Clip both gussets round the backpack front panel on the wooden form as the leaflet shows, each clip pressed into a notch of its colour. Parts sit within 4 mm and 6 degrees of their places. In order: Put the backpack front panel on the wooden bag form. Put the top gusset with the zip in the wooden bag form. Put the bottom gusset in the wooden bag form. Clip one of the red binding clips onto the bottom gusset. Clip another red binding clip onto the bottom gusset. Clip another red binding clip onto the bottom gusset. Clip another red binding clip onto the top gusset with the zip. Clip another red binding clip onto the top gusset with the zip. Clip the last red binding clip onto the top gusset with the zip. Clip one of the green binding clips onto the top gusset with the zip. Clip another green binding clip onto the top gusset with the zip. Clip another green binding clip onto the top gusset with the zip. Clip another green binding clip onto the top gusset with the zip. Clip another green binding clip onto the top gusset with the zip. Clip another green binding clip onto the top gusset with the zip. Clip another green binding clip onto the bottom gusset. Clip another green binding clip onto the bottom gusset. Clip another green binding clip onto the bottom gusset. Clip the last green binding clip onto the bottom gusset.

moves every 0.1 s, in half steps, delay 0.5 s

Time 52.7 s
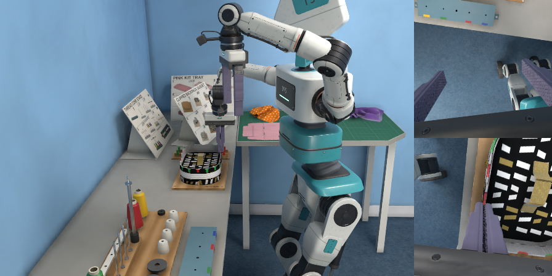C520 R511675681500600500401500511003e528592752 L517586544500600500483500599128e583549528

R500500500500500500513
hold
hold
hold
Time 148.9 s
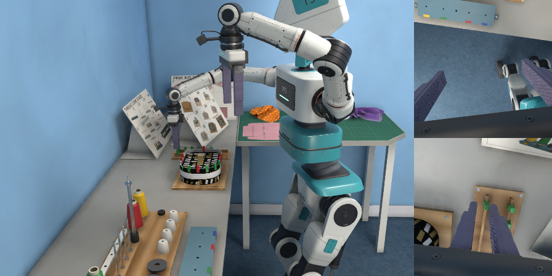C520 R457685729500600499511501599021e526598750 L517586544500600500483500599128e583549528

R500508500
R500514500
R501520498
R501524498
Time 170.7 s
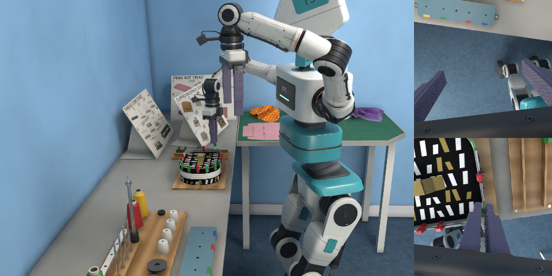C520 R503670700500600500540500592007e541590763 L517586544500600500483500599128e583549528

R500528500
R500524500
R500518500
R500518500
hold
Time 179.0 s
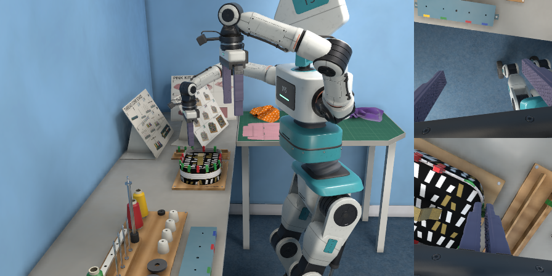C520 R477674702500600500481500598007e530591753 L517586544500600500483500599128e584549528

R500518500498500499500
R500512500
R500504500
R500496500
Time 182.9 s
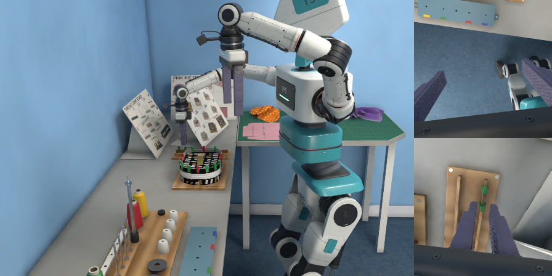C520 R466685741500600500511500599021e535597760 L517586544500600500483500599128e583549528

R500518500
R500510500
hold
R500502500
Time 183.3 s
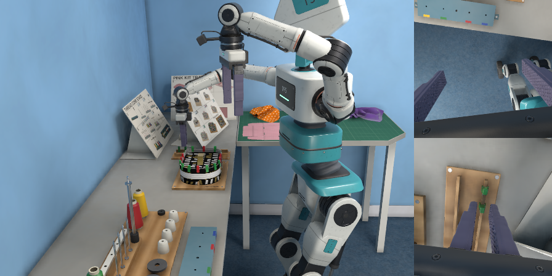C520 R466687741500600500511500599021e535597759 L517586544500600500483500599128e583549528

R498502499499500502479
hold
hold
hold
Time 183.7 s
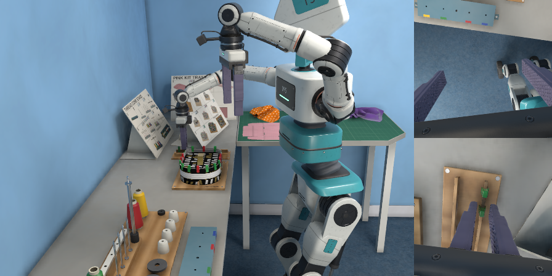C520 R466691741500600500511500599021e535599759 L517586544500600500483500599128e583549528

hold
hold
R502498501
R502490501500498500500
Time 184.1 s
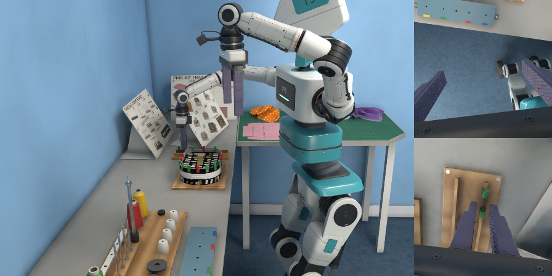C520 R466691740499600500511500599021e535599759 L517586544500600500483500599128e583549528

R500480500500494500500
R499468497500488500500
R501460494500478500500e502478501
R501462483501470498500e499478497
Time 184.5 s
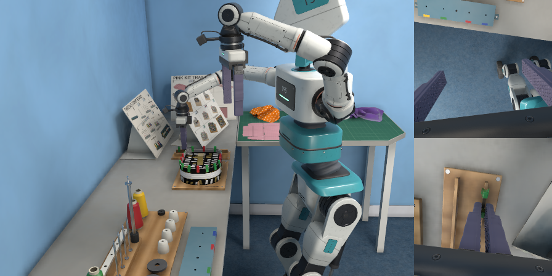C520 R466691741500600500511500599007e535599759 L517586544500600500483500599128e583549528

R501468470501464498500
R503476457500462500500
R502482453500462500500
R501484450500462500500
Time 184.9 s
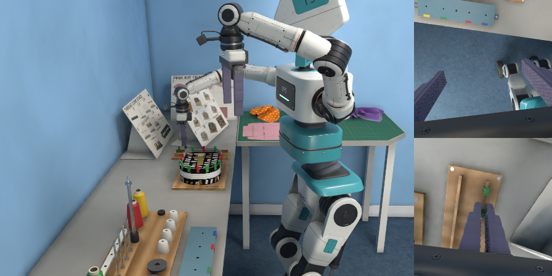C520 R466686740499600500504500600007e536598760 L517586544500600500483500599128e583549528

R502484448498462499500
R504484449498462499500
R503484451500462500500
R501482450500462500500
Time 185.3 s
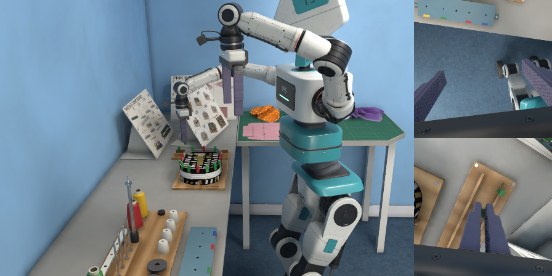C520 R467679733500600500476500597007e535594759 L517586544500600500483500599128e583549528

R501482450500462500500
R501484450500464500500e484486482
R503484451498464499500
R504484449498462499500
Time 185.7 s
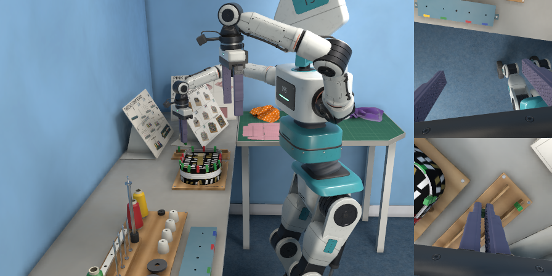C520 R467675721500600500449500586007e533593757 L517586544500600500483500599128e583549528

R502484448500462500500
R501484450500462500500
R502486453500462500500
R503496457500464500500
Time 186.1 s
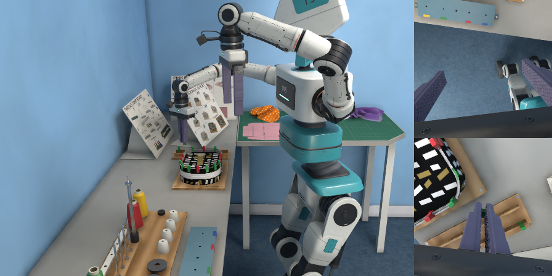C520 R468672710500600500426500567007e529591753 L517586544500600500483500599128e584549528

R502506463500466500500
R501512478500474500500e493498488
R500514491500484500500
hold
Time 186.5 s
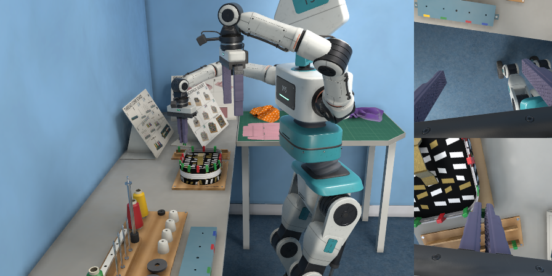C520 R468668699500600500409500542007e525590748 L517586544500600500483500599128e584549527

R500502500
hold
hold
R500508500500498500500
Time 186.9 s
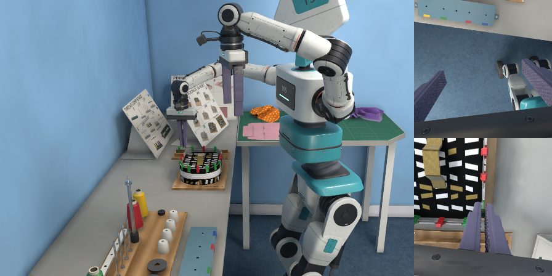C520 R469669692500600500402500521007e522589744 L517586544500600500483500599128e584549528

R500516500
R500524500
R499528502
R497528501
R500526500
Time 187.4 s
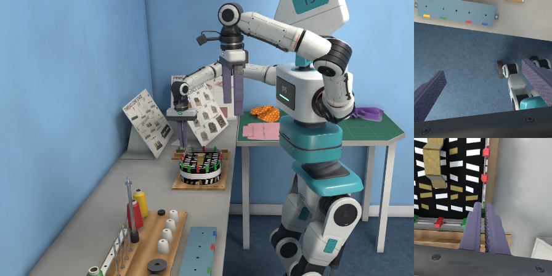C520 R469670692500600500402500519007e522590743 L517586544500600500483500599128e584549528

R500518500
R500518500
hold
hold
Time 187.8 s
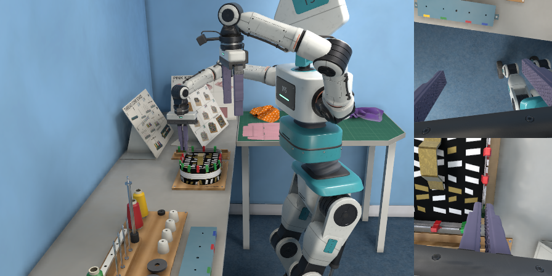C520 R469675692501600500402501518007e522592743 L517586544500600500483500599128e584549528

R500512500
R500504500
R500496500
R500490500
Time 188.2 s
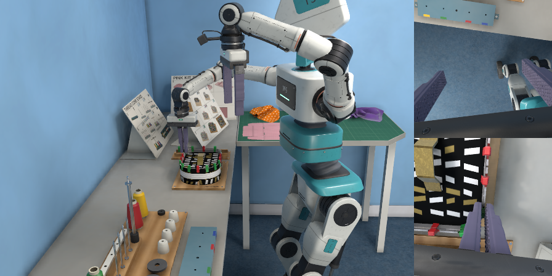C520 R469677692500600500402500518007e521593743 L517586544500600500483500599128e584549528

R500490500
hold
hold
hold
R500502500
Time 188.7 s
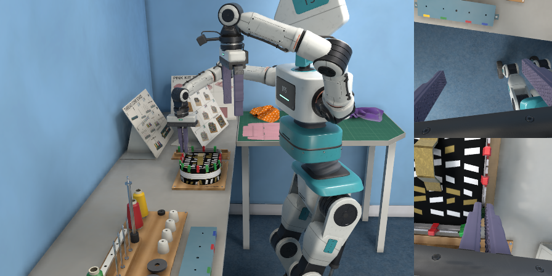C520 R469677692500600500402500518007e521593743 L517586544500600500483500599128e584549528

R500506500
R500508500
R500506500500500500514
R500504500
hold
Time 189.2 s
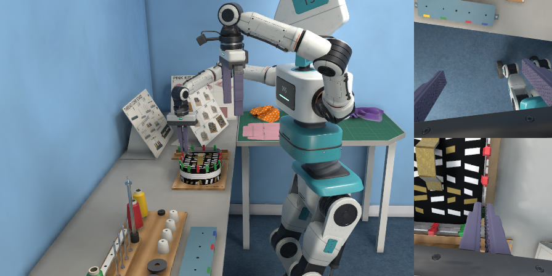C520 R469676692500600500402500518007e521593743 L517586544500600500483500599128e584549528

hold
hold
hold
R500498500
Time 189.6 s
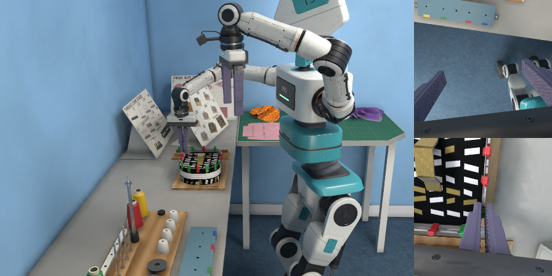C520 R469677692500600500402500518007e521593743 L517586544500600500483500599128e584549528

R500490500500502500500
R499482502500504500500
R498476508500512500500e505484504
R498472514500522500500e507482508
R494480528500530500500e511492514
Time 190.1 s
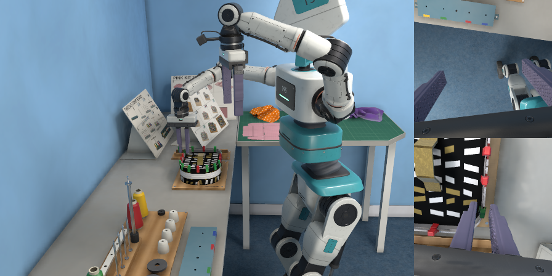C520 R469677692500600500402500518021e521593743 L517586544500600500483500599128e584549528

R490492540500536500500e512498517
R490500546500538500500e512500517
R491504547500538500500
R491508547500538500500
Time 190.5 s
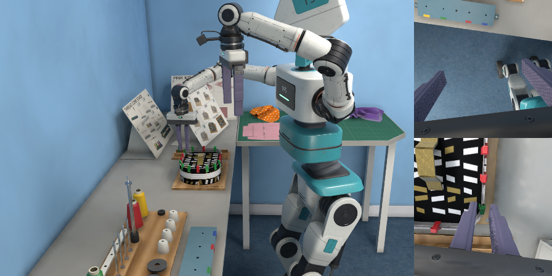C520 R468674693500600500403500523021e522591744 L517586544500600500483500599128e584549528

R490512546500538500500
R490516546500538500500
R490518546500538500500
R492518545500538500500
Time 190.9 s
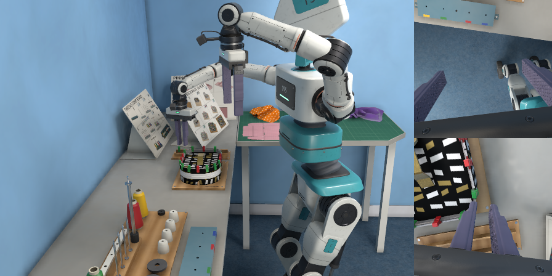C520 R467671701500600500412500547021e524590747 L517586544500600500483500599128e584549528

R490518544502538501500
R490518544502538501500e504504506
R490518546500538500500e503500504
R490518546500538500500
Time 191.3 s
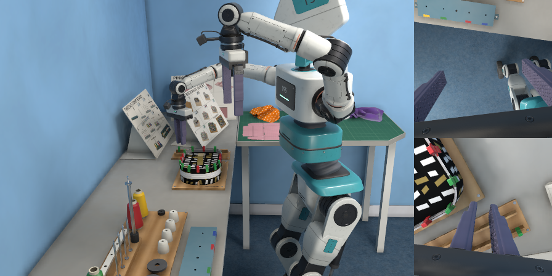C520 R464674711500600499430500571021e527592751 L517586544500600500483500599128e584549528

R490516544500538500500
R490516544500538500500
R490518544502536501500
R490516544502536501500
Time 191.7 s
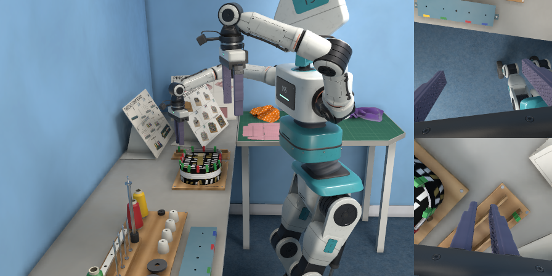C520 R462678721500600500454500589021e529594753 L517586544500600500483500599128e584549527

R492516540500534500500
R494512531500526500500
R495508520500516500500
hold
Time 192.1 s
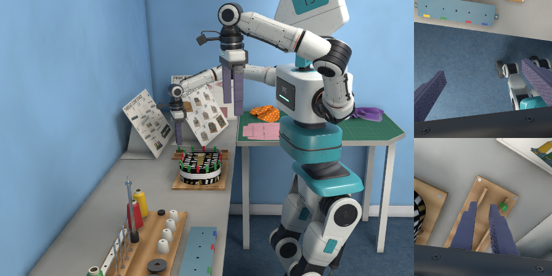C520 R460682732500600499482501598021e529595754 L517586544500600500483500599128e583549528

R499500502502502501500
hold
hold
R499508502
